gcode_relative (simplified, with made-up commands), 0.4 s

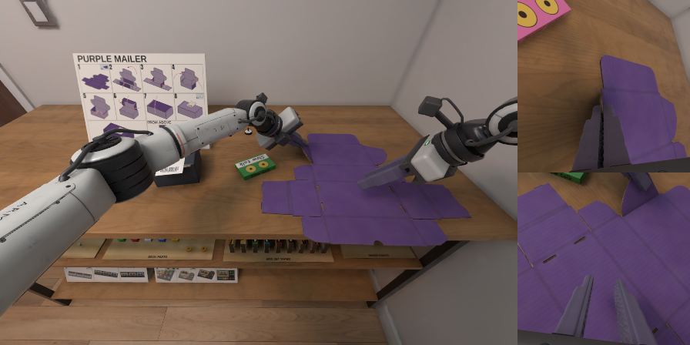R 530 -227 66, 34 40 -85, 76 -65 0, 30. L 723 -83 31, 48 -61 -64, 5 -70 71, 2. Base. Head 6 43. Camera 152 8 419, 73 7 -68, 10 -99 0

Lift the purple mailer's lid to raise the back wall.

T1 G91 G1 X1.2 Y0.3 Z-38.9 A0.0 B0.0 C-0.5 S29.9
T2 G91 G1 X0.0 Y-0.2 Z0.9 A-0.2 B-0.2 C0.0 S0.0
